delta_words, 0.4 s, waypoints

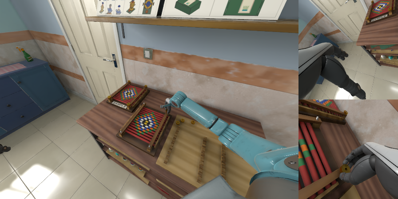R 135 551 518, -1 100 0, -3 0 100, 21, tips 15 29 124, 24 65 125, 7 65 125. L -430 326 86, 0 100 0, 37 0 -93, 96, tips 15 12 123, 21 -106 124, 4 -106 125. Base. Head -22 41. Camera 1430, 0 65 76, 100 0 0

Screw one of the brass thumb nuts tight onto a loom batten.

R left 3 down 1 away 1 tipnear 1 cw 50 close 15t502514496i498492498m499493497 L right 0 B500500500 E500500
